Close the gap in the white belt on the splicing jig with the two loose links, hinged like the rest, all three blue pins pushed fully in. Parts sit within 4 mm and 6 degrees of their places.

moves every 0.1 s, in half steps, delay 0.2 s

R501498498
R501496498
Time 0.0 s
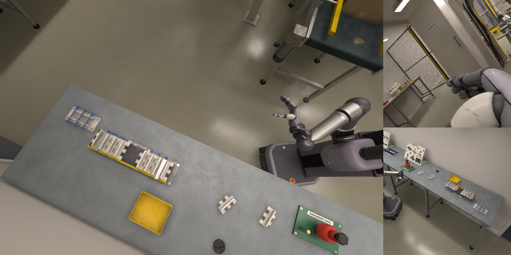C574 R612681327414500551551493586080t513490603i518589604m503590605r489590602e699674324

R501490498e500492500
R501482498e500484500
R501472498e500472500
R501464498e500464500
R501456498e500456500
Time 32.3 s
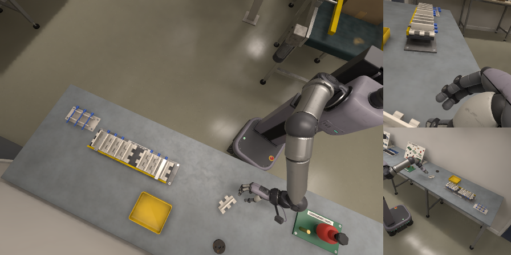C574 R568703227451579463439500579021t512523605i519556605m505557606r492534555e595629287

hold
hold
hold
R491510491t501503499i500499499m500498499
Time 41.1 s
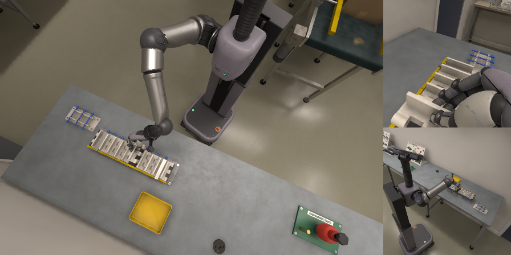C574 R448693277475579444409500542002t512532605i520547605m505547605r491536547e475625358

R481548482507502495500
R488546489
R495538497
R502526500
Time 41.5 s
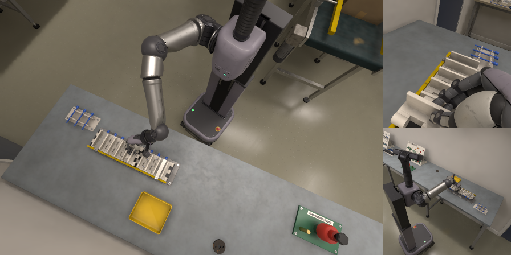C574 R445700274477582448410502543002t512533605i520547605m505547605r491536547e476631355

R504518501
R504510501
R502504502
hold
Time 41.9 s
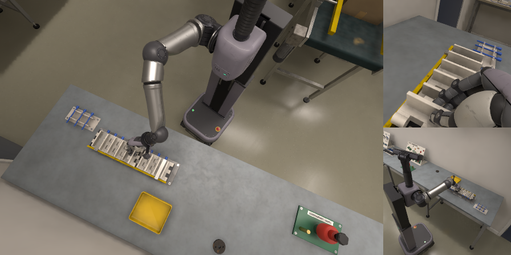C574 R444704274477582448410502543002t512533605i520547605m505547605r491536547e476634353

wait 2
R502502500500498500500
R500508500
R500514500
R500514500
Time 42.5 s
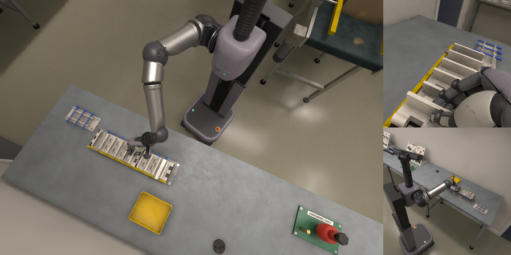C574 R444705274477582447409502542002t512533605i520547605m505547605r491536547e476634353

R502516500
R502516502
R502512502
hold
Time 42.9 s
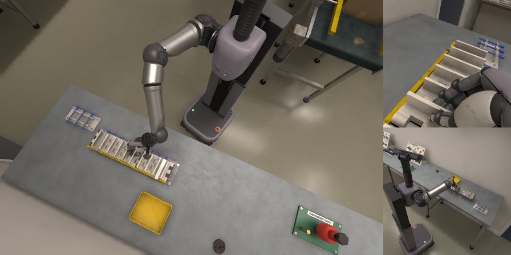C574 R444708274477582447409502542002t513533605i520547605m505547605r491536547e476636353

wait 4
R502500500
hold
hold
Rt500507498i500496499m500497499
Rt500502500i500499500m500499500
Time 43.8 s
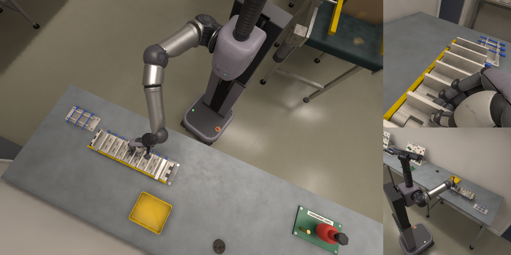C574 R444709274477582447409502542002t513532605i520547606m505547605r491536547e476637352

Rt500499500i500501500m500501500
Rt500498500i500502500m500502500
Rt500497500i500503500m500504500
Rt500496500i500504500m500505500
Rt500495500i500504500r500499504
Rm500502500r501498505
Rr501498506
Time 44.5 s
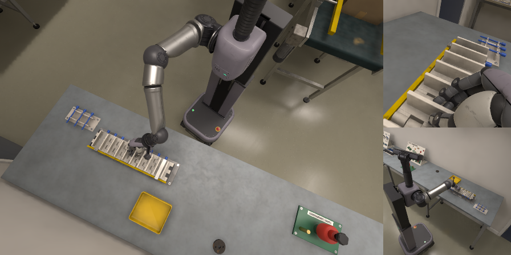C574 R444710274477582447409502542009t512529605i520550606m505551605r491536547e476637352

Rr500499504
Rr500500503
Rm500501501r500500502
Rr500500502
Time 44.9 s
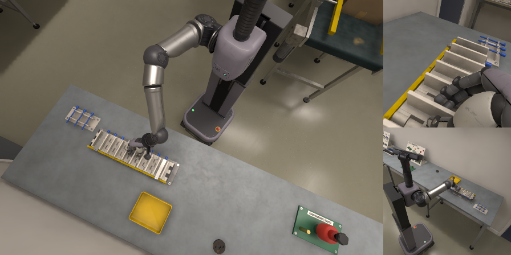C574 R444709274477582447409502542014t512526605i520553606m505553605r491534554e476637352

Rr500500502
Rm500501500r500500502
hold
R502498502m500500499
R503486504
R503472510
R495460521
R485456536r500500499
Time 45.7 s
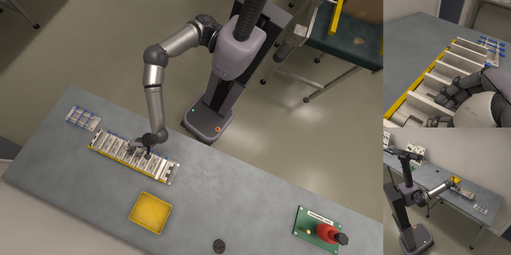C574 R444709274477582448409502542015t512526605i520553606m505553605r492534556e476636353

R465460551498500502500
R448468562
R444476564
R447482558498500502500
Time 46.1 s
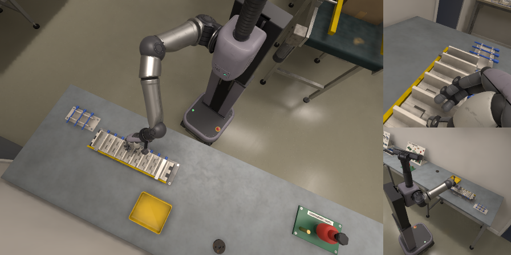C574 R442702279477582447409502542015t512526605i520553606m505553605r492534556e473630358

R462486546
R472488532
R486492518
R495496509500500500500
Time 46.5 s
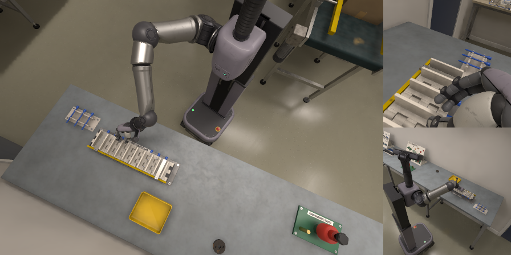C574 R432699290476581446409501542015t512526605i520553606m505553605r492534556e467626369

hold
hold
hold
Rt500499500i500502500m500499500
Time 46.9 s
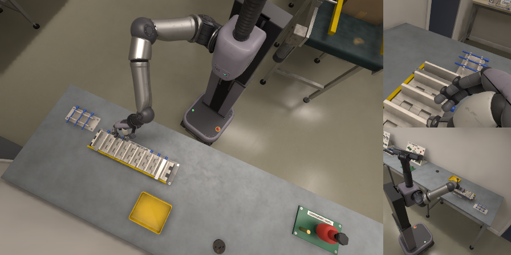C574 R430698292476581446409501542015t512526605i520553606m505553605r492534556e467625370

Rt500491501i499511502m500494497
Rt500479501i498523501m499485481
Rt500469499i496529499m500484467
Rt501472497i494526496m500490464
Rt500481497m501498479
Ri496507498m501499491
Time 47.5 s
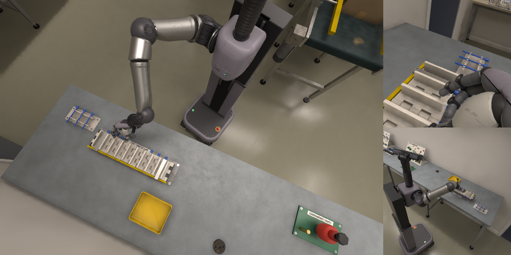C574 R430698292476581446409501542035t512508606i518573607m504539587r492534556e467625370

Rm500500496
hold
R500496502t500504501i499491502
R490496514t500512502i500488502
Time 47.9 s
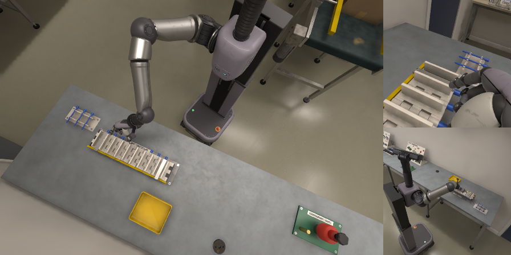C574 R430698292476581446409501542061t512489603i513590604m505536564r492534556e467625370

R477496527t500514501i500489501
R458498546498500502500t500513500i500489500
R444496562t500510500i500490500
R430496578496500503500t500511500i500489500
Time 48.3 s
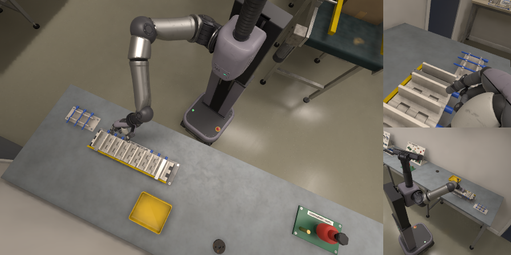C574 R429698294476581446409501542046t512499605i513578606m505536563r492534556e466625372

R423496587t500513500i500489500
R418498592496500503500i500488500
R416502592496500503500t500509500i500494500
R418510592496500503500t500502500i500495500
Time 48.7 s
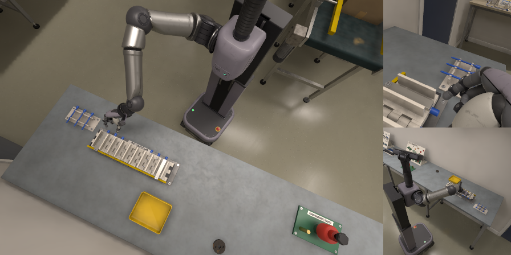C574 R415698308475579445409501542023t512514605i513564606m505536563r492534556e460624386

R417520590496500503500t500503500e480528575
R421534587t500502499i500495499m500500499e481538565
R424544583498500502500t501507498i501491498m500500498r500500498
R435548573498500502500t500501500i500499500m500501500r500501500
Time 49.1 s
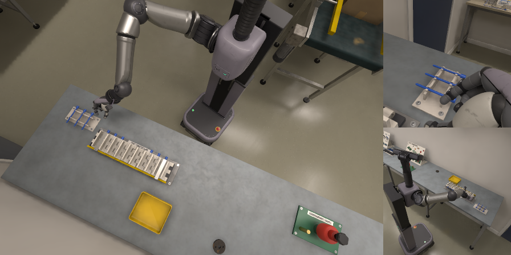C574 R402699321475578443409501541015t512519605i513559606m505536563r492534556e458627397

R446546562496500503500r500500501
R460536546i499504501r500500501
R470526532
R484514518
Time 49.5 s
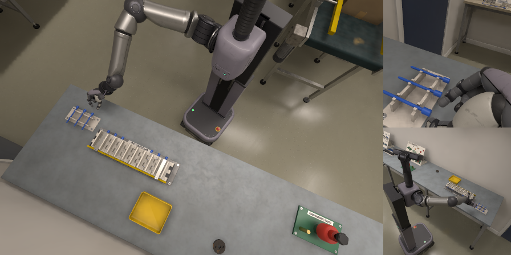C574 R390707335474577442409500541011t513522604i513555605m505537562r492534555e455633405

R495506509
hold
hold
R502498500
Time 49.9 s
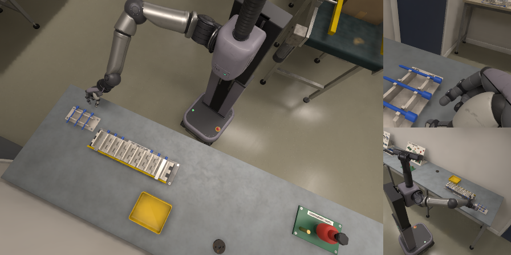C574 R386711339474576441409500541013t513521605i513557606m505537562r492534556e454636406

R502500498t500502500i500498500
R498508488i500499500
R493520479
R490530469
R487536465
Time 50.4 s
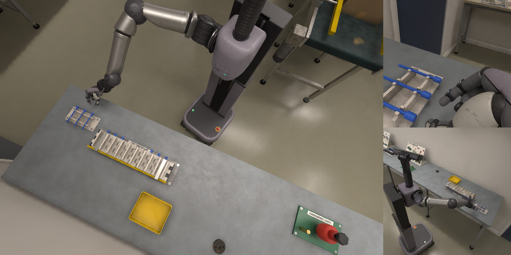C574 R386712338474576441409500541011t513522605i513556606m505537562r492534556e454637404

R490532469
R493526475
R496520482
R496516486
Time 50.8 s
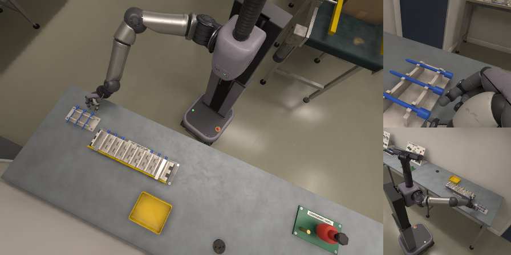C574 R383718333474577441409500541011t513523605i513556606m505537562r492534556e454641396

R499510490
hold
hold
hold
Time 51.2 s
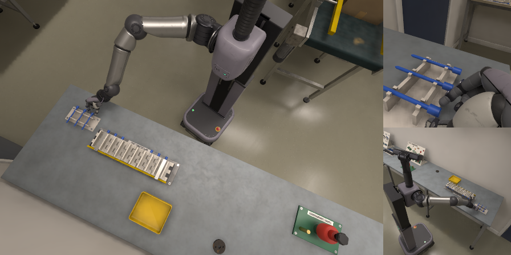C574 R382721331474577441409500541011t513523605i513556606m505537562r492534556e454643393

hold
hold
hold
R500496500
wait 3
Rt500504500i500495500
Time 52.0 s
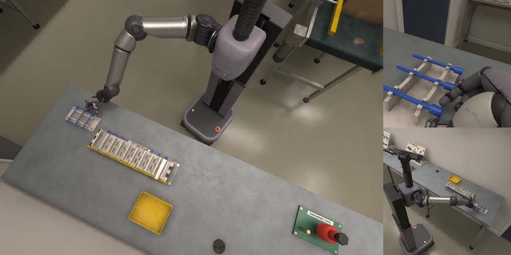C574 R382721330474576441409500541011t513523605i513556606m505537562r492534556e454644393

Rt500505500i501494500
Rt500505500i501494500
Rt500505500i501494500
Rt500505500i501494500
Rt500502499i500497499
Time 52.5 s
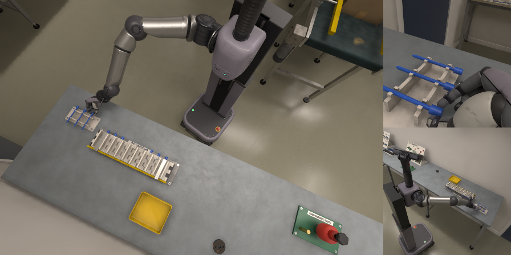C574 R382721330474576441409500541004t513527605i513551606m505537562r492534556e454644393

Rt500506498i500493497m500499499r500500499
Rt501510496i502489495m500500497r500500497
Rt501512496i502489496
Rt501512496i502489496m500500497
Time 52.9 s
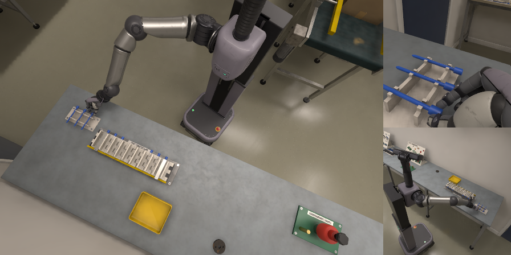C574 R382721330474576441409500541002t513528605i513549606m505537562r492534555e454644393

R504494501m500500497r500500498
R504482501r500500498
R506470503i502488496m500500497r500500498
R517460510
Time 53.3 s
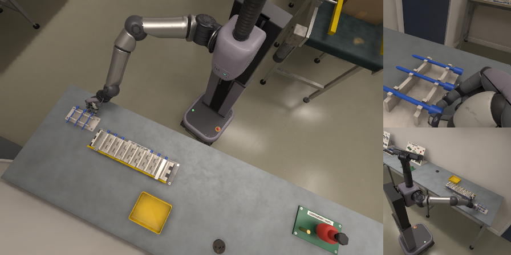C574 R382721330474576441409500541001t513529604i514548605m505537558r492534552e454643393

R531458518m500500498r500500498
R546460528m500500498
R555462533
R552470529m500500498r500501498
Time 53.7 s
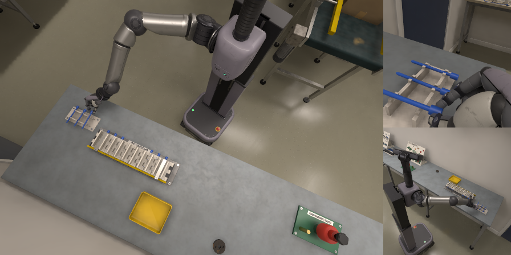C574 R385715332473576441409500541001t513529604i514548606m505537556r492534550e454638399

R541476523
R524488513
hold
Rm500501499r500501499
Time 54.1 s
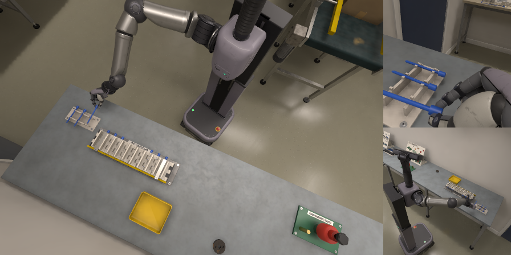C574 R392710337473576441409500541001t513529604i514548606m505537554r492535548e455635407

hold
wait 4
R504498497
hold
hold
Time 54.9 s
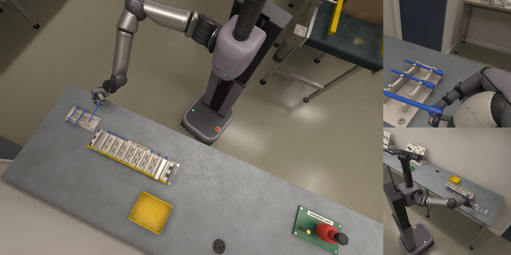C574 R394710338474576441409500541001t513529604i514548606m505538553r492536547e455634408

R520496499500504500500t503511497
R542496496500506500500
R571496490500510500500e501498506
R592498481500510502500
